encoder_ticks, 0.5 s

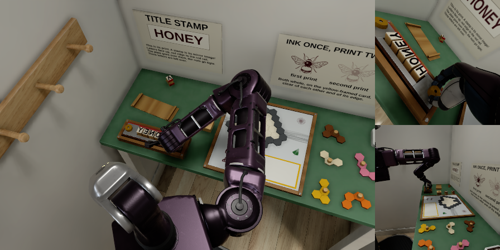R joints 98 32 -124 125 44 -81 128, 449 -100 40, 0 1 -100, 93 -38 -1, 18, tips 13 24 104, 20 54 105, 6 56 105, -9 36 47, -18 35 43. Torso joints 674. Base. Camera -107 -69 980, 54 -7 -84, -29 -95 -10
3160,2410,632,3474,2550,1123,3505,18,13,24,104,20,54,105,6,56,105,-9,36,47,-18,35,43,674,0,0,2048

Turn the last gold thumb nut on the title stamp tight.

3257,2236,521,3378,2813,1127,3817,4,13,27,103,20,51,105,5,50,103,-9,36,48,-18,34,43,674,0,0,2048
